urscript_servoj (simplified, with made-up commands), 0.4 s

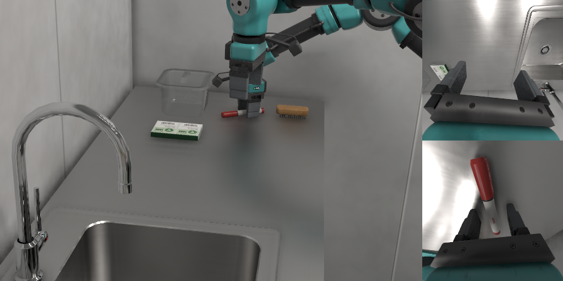R joints -5 51 73 -23 60 -24, 757 -245 16, 0 0 -100, 66 -75 0, 52. L joints -14 24 84 -20 77 19, 618 255 272, 0 0 -100, 0 100 0, 94. Camera 200 1653 779, 31 -86 -40, -94 -35 3
right: servoj([-0.0913, 0.8897, 1.2798, -0.4073, 1.0405, -0.4134])
right: rq_move(113)
left: servoj([-0.2454, 0.4201, 1.4715, -0.3475, 1.3513, 0.3387])
left: rq_move(0)

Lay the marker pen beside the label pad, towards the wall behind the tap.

right: servoj([-0.0899, 0.8913, 1.2833, -0.4087, 1.0340, -0.4121])
